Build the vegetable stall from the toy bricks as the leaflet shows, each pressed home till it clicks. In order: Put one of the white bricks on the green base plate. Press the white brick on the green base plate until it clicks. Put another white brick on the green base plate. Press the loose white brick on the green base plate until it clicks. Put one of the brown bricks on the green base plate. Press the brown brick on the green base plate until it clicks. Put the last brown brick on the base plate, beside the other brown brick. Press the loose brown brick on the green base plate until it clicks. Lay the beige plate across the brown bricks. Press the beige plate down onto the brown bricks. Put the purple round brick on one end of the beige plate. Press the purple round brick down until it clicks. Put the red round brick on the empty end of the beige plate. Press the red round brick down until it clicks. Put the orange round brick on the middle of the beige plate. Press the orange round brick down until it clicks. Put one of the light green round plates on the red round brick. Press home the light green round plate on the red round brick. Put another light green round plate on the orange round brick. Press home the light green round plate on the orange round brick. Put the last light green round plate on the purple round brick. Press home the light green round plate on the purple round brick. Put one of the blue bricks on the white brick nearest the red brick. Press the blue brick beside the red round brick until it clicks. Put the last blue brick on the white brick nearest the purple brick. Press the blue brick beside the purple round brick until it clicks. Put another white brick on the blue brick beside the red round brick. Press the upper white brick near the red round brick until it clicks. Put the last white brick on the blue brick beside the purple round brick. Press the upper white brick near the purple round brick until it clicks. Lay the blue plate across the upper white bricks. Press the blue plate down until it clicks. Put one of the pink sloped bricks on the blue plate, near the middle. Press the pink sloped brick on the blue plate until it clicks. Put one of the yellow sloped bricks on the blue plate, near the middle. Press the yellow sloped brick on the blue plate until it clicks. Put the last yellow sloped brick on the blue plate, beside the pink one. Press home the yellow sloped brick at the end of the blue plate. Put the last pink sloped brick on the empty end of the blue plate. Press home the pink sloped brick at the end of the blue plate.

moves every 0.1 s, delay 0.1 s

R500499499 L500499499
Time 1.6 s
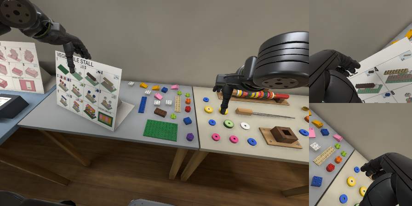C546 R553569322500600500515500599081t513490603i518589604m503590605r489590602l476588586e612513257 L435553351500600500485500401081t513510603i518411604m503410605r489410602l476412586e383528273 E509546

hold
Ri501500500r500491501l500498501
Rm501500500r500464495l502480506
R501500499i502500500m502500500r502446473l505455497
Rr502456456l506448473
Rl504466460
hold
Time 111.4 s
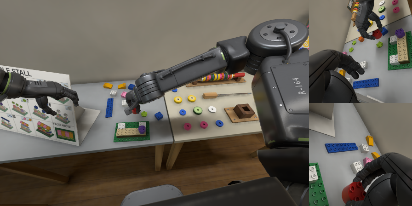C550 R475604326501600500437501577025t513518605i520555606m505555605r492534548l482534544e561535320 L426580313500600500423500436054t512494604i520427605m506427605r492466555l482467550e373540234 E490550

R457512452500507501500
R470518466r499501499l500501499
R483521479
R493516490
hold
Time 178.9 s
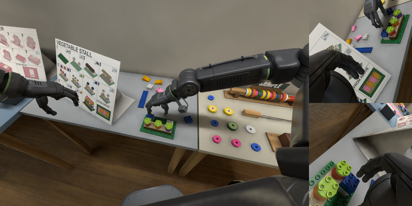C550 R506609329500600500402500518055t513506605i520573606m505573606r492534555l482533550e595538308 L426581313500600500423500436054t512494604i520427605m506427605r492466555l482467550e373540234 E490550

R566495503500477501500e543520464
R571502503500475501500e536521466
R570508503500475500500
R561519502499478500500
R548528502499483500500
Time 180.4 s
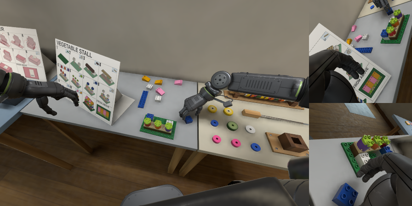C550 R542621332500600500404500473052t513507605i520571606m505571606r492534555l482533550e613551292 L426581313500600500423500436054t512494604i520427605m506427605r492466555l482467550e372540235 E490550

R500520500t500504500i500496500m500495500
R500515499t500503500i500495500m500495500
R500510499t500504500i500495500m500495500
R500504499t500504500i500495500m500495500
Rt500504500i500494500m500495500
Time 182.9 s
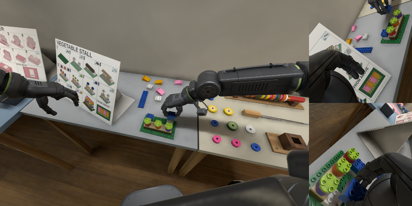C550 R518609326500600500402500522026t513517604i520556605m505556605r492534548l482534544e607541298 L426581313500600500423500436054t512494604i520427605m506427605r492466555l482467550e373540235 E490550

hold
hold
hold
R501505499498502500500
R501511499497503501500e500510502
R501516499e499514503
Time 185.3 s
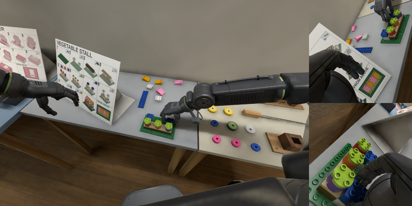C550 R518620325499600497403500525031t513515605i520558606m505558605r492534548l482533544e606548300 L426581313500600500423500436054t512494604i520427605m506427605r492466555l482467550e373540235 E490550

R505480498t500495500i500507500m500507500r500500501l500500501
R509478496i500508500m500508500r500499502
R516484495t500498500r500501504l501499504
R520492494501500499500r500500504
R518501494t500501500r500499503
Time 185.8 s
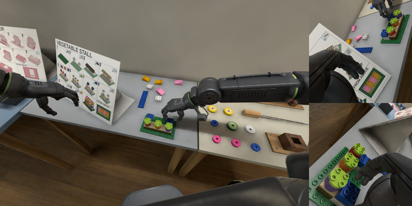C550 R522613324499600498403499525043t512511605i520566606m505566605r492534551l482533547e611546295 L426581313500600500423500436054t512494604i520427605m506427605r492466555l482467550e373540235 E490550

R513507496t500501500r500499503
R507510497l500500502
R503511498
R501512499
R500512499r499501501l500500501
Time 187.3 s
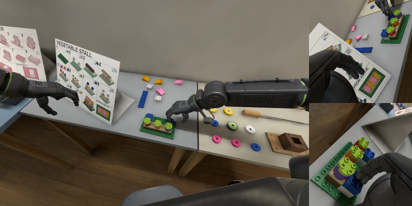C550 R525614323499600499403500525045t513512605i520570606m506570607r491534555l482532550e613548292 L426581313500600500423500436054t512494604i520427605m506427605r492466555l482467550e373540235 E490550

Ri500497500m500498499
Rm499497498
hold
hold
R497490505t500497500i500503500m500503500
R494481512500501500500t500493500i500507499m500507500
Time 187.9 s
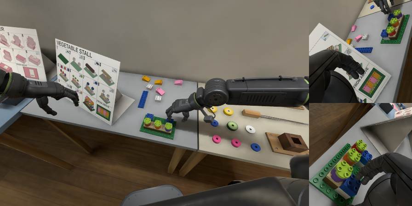C550 R525613323500600500403500525043t512512605i520567606m505567605r491534555l482532550e613547292 L426581313500600500423500436054t512494604i520427605m506427605r492466555l482467550e372540235 E490550

R486478529500502500500
R479481545500504500500i500504500
R472488560500505500500
R467493569500506500500
R465497574501506500500
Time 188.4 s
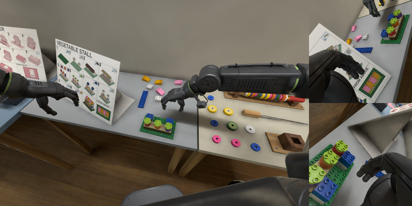C550 R518606338500600499404501529056t512505605i520574606m505574605r491534555l482532550e603544303 L426581313500600500423500436054t512494604i520427605m506427605r492466555l482467550e372540235 E490550

R464498575501506500500e445503540
R464499576501506501500e440507538
R464500576502506501500e436511535
R464503576502506501500e432518531
R465508574502506500500e426522526
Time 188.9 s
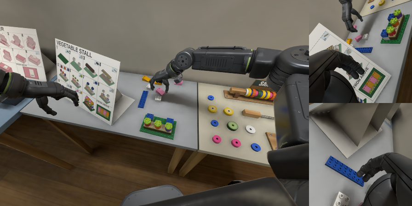C550 R506606365500600499406501535056t512505605i520574606m505574605r491534555l482532550e585545315 L426581313500600500423500436054t512494604i520427605m506427605r492466555l482467550e373540234 E490550

R470519563501505500500
R476529550501505500500
R485534531
R493533516
R498523506
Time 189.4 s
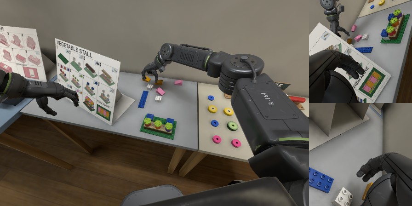C550 R494614389500600499409501541056t512505605i520574606m505574605r491534555l482532550e558558322 L426581313500600500423500436054t512494604i520427605m506427605r492466555l482467550e373540234 E490550

R501513502
hold
R501502499
hold
hold
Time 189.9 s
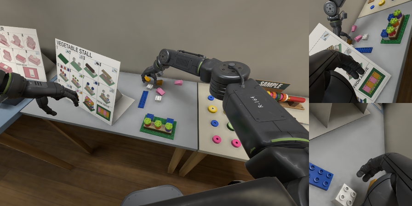C550 R494619390500600500409500542056t512505605i520574606m505574605r491534555l482532550e556560322 L426581313500600500423500436054t512494604i520427605m506427605r492466555l482467550e373540234 E490550

R501507499t500503500i500499500m500497500
R502514499t500505500i500496500m500495500
R501519498t500505500
R501519499t500505500i500496500m500495500
R501515499t500504500i500496500m500495500
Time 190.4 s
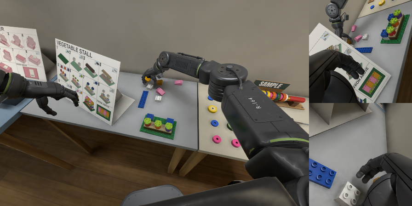C550 R494623390500600500409500542048t513509605i520570606m505569605r491534555l482532550e555563322 L426581313500600500423500436054t512494604i520427605m506427605r492466555l482467550e373540234 E490550

R501510499t500504500i500496500m500495500
Rt500504500i500495500m500495500
Rt500504500i500495500m500495500
Rt500504500i500494500m500495500
Rt500504500i500494500m500495500
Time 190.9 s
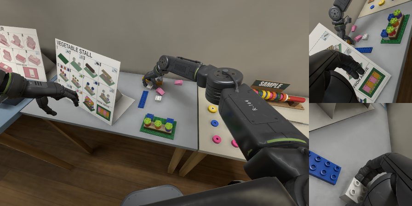C550 R494627390500600500409500542035t513515605i520563606m505562605r491534555l482532550e554565322 L426581313500600500423500436054t512494604i520427605m506427605r492466555l482467550e373540234 E490550

Rt500504500i500494500m500495500
Rt500504500i500494500m500495500
Rt500501500i500498500m500499500
Rt501510498i500496499m500497499r500500499
R501497498t501519495i499492497m500493497r500500497l501500498
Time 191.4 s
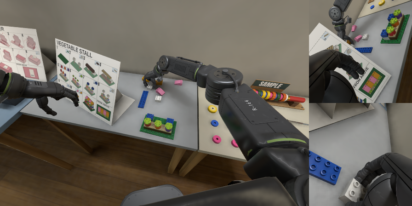C550 R494627390500600500409500542029t513516605i520558606m505558606r491534555l482532550e554565322 L426581313500600500423500436054t512494604i520427605m506427605r492466555l482467550e373540234 E490550

R501487498t502524493i499489497m500490496
R501474497i499489497
R502458494t502523493i499487496m499488495r500500498l501500498e515473502
R502447487500499501500r500500498e522466502
R502445472500497501500r500500498l500500498e533459498 Le500499501
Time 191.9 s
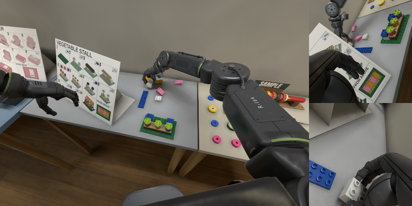C550 R494616389500600500409500542026t513518604i521557605m505557605r492534552l483532547e559558322 L426581313500600500423500436054t512494604i520427605m506427605r492466555l482467550e373540234 E490550

R502450455500496500500
R502463439500494500500i498488497m500489496r500500498l500500498
R503478428499494500500
R503489422499493500500e541475485
R503496420499493500500r500501498l500501499e535478485
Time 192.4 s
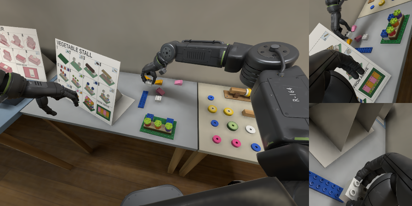C550 R494603371500600501407500536026t513519604i520557606m505557605r492533549l482533545e572546320 L426581313500600500423500436054t512494604i520427605m506427605r492466555l482467550e373540234 E490550

R503499419499493500500e530480485
R503502420499493500500e526483486
R502507425499493500500e520489489
R502513435498494500500e513494493
R501519453498495500500
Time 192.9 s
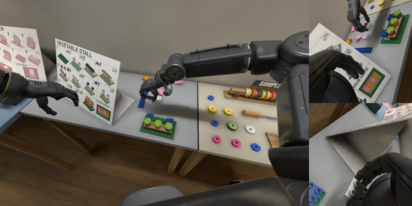C550 R495604339500600501404500527026t513519604i520557606m505557605r492534548l482533544e585537314 L426581313500600500423500436054t512494604i520427605m506427605r492466555l482467550e373540235 E490550

R501521472
R501517486
hold
hold
hold
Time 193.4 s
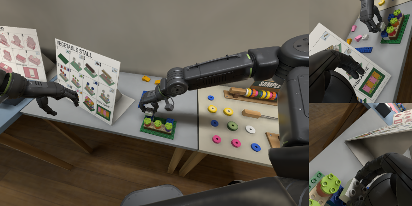C550 R495610332500600500403500525026t513519604i520557606m505557605r492534548l482533544e586539314 L426581313500600500423500436054t512494604i520427605m506427605r492466555l482467550e373540234 E490550

hold
hold
R501504499500501500500t503523493r500501499l500501499
R501508499
R500511498
R500511497501501500500
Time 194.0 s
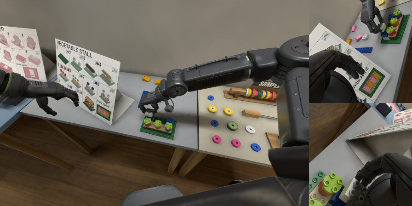C550 R495612331500600500403500525026t513519604i520557606m505557605r492535547l482534543e586540314 L426581313500600500423500436054t512494604i520427605m506427605r492466555l482467550e373540235 E490550

R500509497
R500507497
R501505498
R501504499
R501504499
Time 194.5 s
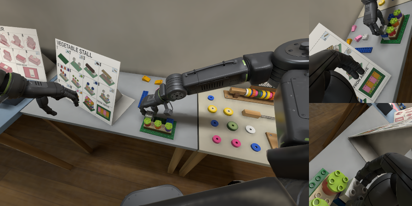C550 R495615331500600500403500526026t513519604i520557606m505557605r492535547l482534543e585542314 L426581313500600500423500436054t512494604i520427605m506427605r492466555l482467550e373540235 E490550

R501504499
R501504499
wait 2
Rt502518495i498490497m500492497r500501500
R501502499t501506499i499497499m500497499
R501501499t500499500i500501500m500501500r500499500
R501499499t500499500i501502500r500499500
R501493499t500499500i500502500m500502500
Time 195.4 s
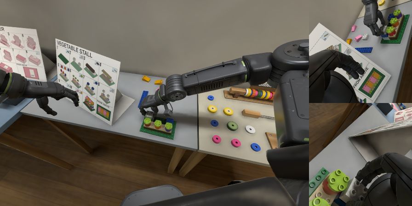C550 R495615331500600500403500526028t513517604i520558605m506558605r492536547l482534543e585542315 L426581313500600500423500436054t512494604i520427605m506427605r492466555l482467550e373540235 E490550

R501485499t500498500i500502500m500502500
R504479498t500495500i500506500m500506500r500500501l500500501e506487495
R509478497t500494500i500507500m500507500l501498502e511485492
R515484495t500497500r500499505l500499504
R520492494r500499504l500499503
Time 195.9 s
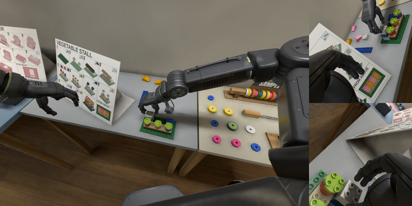C550 R496610330500600500404500526041t513512604i520565606m506565605r492535548l482533544e588538312 L426581313500600500423500436054t512494604i520427605m506427605r492466555l482467550e373540235 E490550

R518501494l500500502
R513506496r500500502l500500503
R507510497
R503511498r500500502
R501512499l501500501
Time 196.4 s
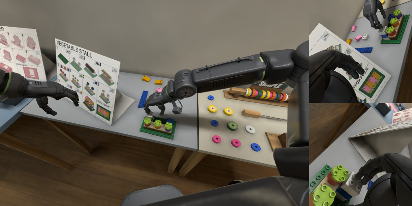C550 R501610329500600500403500526043t513512604i520567605m506567605r492534553l482533549e592540310 L426581313500600500423500436054t512494604i520427605m506427605r492466555l482467550e373540235 E490550

R501512499r500500502l501500501
R501514499
R501515499m500501501
R501515499499500499500
R502513499m500502502
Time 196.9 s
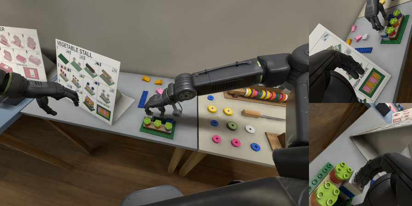C550 R501613330499600501404498526040t513512604i519564605m505565604r492534555l482533550e592541311 L426581314500600500423500436054t512494604i520427605m506427605r492466555l482467550e372540235 E490550

R502507499i501504501m500503503
R502499499m500504503
R501491499i501505501m500504503
R501484499m500504503e497488499
R500484499e498487499
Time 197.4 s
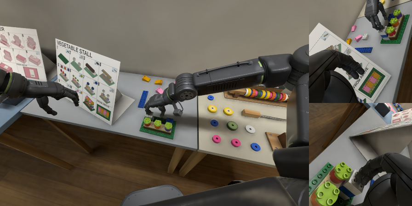C550 R502611329499600500404499526043t513512604i520567606m505567606r492534555l482533550e593540310 L426581314500600500423500436054t512494604i520427605m506427605r492466555l482467550e373540235 E490550

Ri500499500m500500499
Rm500498499
Ri500498500m500498499
Rm500499499
hold
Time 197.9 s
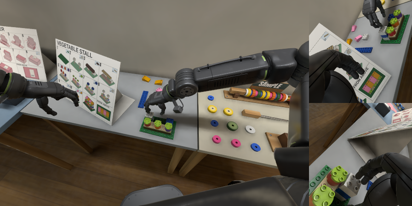C550 R502608329500600500404500526043t513512604i520567606m505567606r492534555l482533550e592538310 L426581313500600500423500436054t512494604i520427605m506427605r492466555l482467550e373540235 E490550

R501498500t500497500i500502500m500503500
R501491504t500493500i500506500m500507500
R502485512500499500500
R504483528500498500500t500496500
R506485543
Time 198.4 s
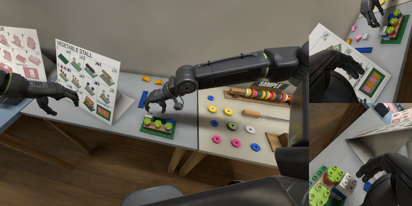C550 R502605333500600500403500525055t512506604i520573606m505573605r492534555l482533550e593537309 L426581313500600500423500436054t512494604i520427605m506427605r492466555l482467550e373540235 E490550

R508491556500497500500
R508497564500497501500
R509507566500496501500e482523514
R509518563e477526516
R507530550501497500500
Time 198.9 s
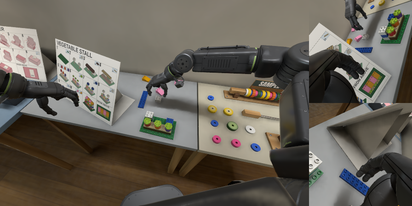C550 R505605356500600499402500521055t512505604i520573606m505574605r492534555l482533550e588544313 L426581313500600500423500436054t512494604i520427605m506427605r492466555l482467550e373540234 E490550

R505539536
R504539520
R503533510
R501522503
R501511500
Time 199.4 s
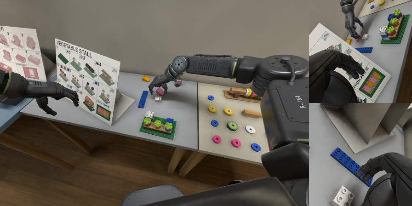C550 R506618366500600499402500519055t512505605i520573606m505574605r492534555l482533550e582553316 L426581313500600500423500436054t512494604i520427605m506427605r492466555l482467550e373540234 E490550

hold
hold
hold
R501507499t500503500i500499500m500497500
R500514499t500506500i500497500m500495500
R500520499m500495500
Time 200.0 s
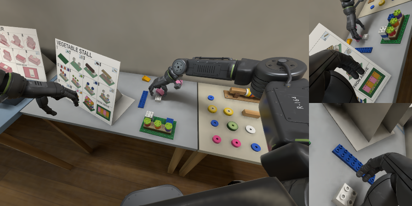C550 R506619366500600500402500520055t512506604i520573606m505573605r492534555l482533550e582554316 L426581313500600500423500436054t512494604i520427605m506427605r492466555l482467550e373540234 E490550

R500520499t500505500i500496500m500495500e494510502
R501515500t500504500i500496500m500495500e496507501
R501510499t500504500i500496500m500495500e498504500
Rt500504500i500495500m500495500
Rt500504500i500494500m500495500
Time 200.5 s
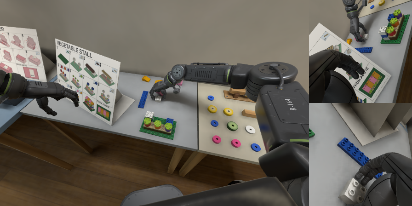C550 R506626366500600500402500520041t513513605i520567606m505565605r492534555l482533550e581557317 L426581313500600500423500436054t512494604i520427605m506427605r492466555l482467550e373540234 E490550

Rt500504500i500494500m500495500
Rt500504500i500493500m500495500
Rt500504500i500493500m500495500
Rt500499500i500493500m500499500
Rt500505499i499497499m500498499
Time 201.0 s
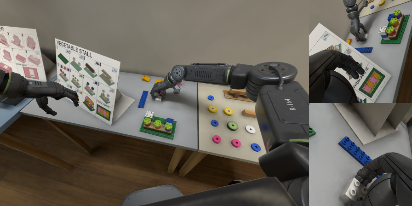C550 R506627366500600500402500520029t513517605i520559606m505559606r492534555l482533550e581557317 L426581313500600500423500436054t512494604i520427605m506427605r492466555l482467550e373540234 E490550

Rt501515497i499494498m500494498r500500498l500500498
R500498499t502524493i498491497m500490496
R500488499t503524493i499489497r500500497
R500475498t503524493i498488497m499488496l501500498
R502460496r500500498
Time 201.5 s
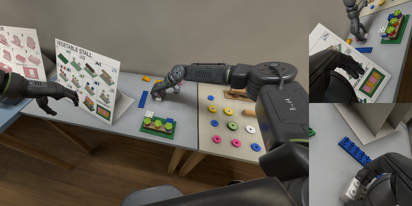C550 R506625366500600500402500520026t513519604i520558606m506558605r492534553l482533548e582556317 L426581313500600500423500436054t512494604i520427605m506427605r492466555l482467550e373540234 E490550

R503450490r500500498l501500498e514472493
R507445478500501501500t502523493r500500498l500500498e521467489
R511447464e530465482
R515459449500502500500i499488496m500489496r499500498l500500498
R518473438499502500500
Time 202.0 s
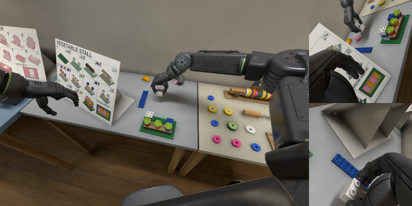C550 R508606359500600501402500520026t513519604i519557606m505557605r492534550l482533545e591544312 L426581313500600500423500436054t512494604i520427605m506427605r492466555l482467550e373540234 E490550

R520487431499502500500
R521497429499502500500r500501499l500501499e539493468
R519505433499502500500e534497470
R516511441499502500500e527501475
R511516457
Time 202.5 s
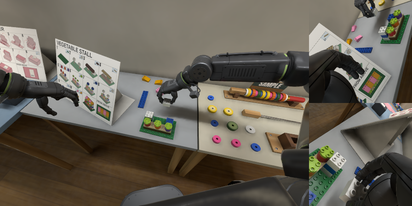C550 R515603334500600501403500524026t513518604i520557605m505557605r492534548l482534544e605540300 L426581313500600500423500436054t512494604i520427605m506427605r492466555l482467550e372540235 E490550

R507519473i499488497r500501499l500501499
R504516486
hold
hold
hold
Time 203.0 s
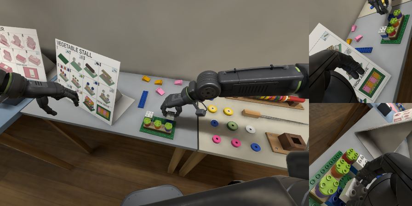C550 R518608325500600500403500525026t513518604i520557606m505557605r492535547l482535543e608542298 L426581313500600500423500436054t512494604i520427605m506427605r492466555l482467550e373540235 E490550

hold
hold
R500505500
R500510499500501500500
R500515498
R500515497
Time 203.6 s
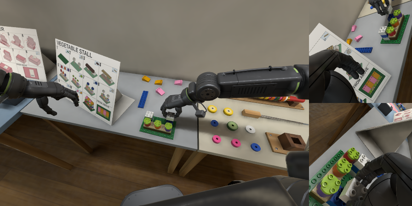C550 R518610325500600500403500525026t513518604i520557606m505557605r492535547l482535543e607544298 L426581313500600500423500436054t512494604i520427605m506427605r492466555l482467550e373540235 E490550

R500512497
R500508498
R500506499
R500505499
R500504499
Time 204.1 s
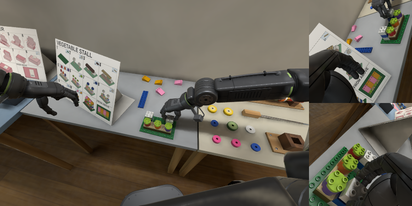C550 R518615325500600500403500525026t513518604i520557606m505557605r492535547l482535543e607545299 L426581313500600500423500436054t512494604i520427605m506427605r492466555l482467550e373540235 E490550

R500504499
hold
hold
R501503499
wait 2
R501502499t501512497i499494498m500494498
Rt500499500i500499500m500499500
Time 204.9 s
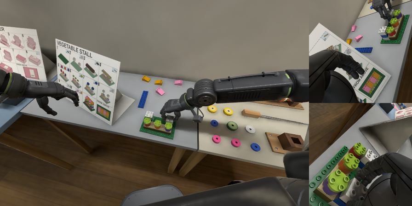C550 R518615325500600500403500525027t513518604i520557605m505557605r492535547l482535543e607545300 L426581313500600500423500436054t512494604i520427605m506427605r492466555l482467550e373540235 E490550

R501501499i500501500m500501500
R501499499t500499500i500502500m500502500
R501492499t500499500i500502500m500502500
R501485499t500498500i500503500m500503500
R504479498t500494500i500508500m500507500r500499503l500499503e505491493
R508478497t500496500e509491489
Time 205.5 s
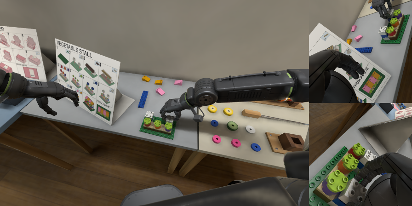C550 R518613325500600500403500525033t512515604i520561606m505561605r492535547l482535543e608544298 L426581313500600500423500436054t512494604i520427605m506427605r492466555l482467550e372540235 E490550

R515483495i499505500r500499506l500498505e513495484
R519492494
R518501495l500500502
R513507496r500500502l501500501
R507510497r500500502l501500501
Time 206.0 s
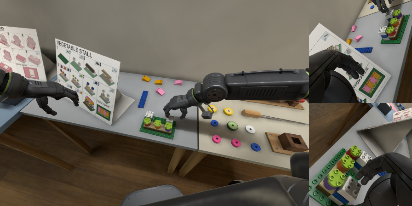C550 R523608323500600500403500525043t512512604i520567606m506566605r492534553l482533548e612544293 L426581313500600500423500436054t512494604i520427605m506427605r492466555l482467550e372540235 E490550

R503511498l501499502
R501512499t500501500l500500501
R501512499l500500501
R501514499
R501515499i501500500
